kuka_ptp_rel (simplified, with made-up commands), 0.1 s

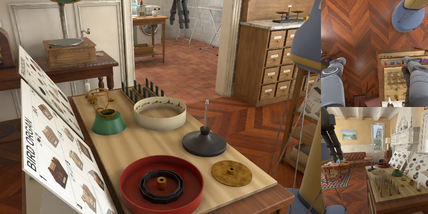R joints 6 120 -13 121 -67 23 31, 494 -638 300, 2 3 -100, 2 100 3, 152, tips 0 -92 177, 15 90 178, -15 90 178. Torso joints 737. Camera 1069 731 493, -30 -86 -42, -94 33 0

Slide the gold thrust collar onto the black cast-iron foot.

PTP_REL {A1 0.74, A2 -0.37, A3 -0.74, A4 -0.15, A5 0.20, A6 0.05, A7 -0.11}
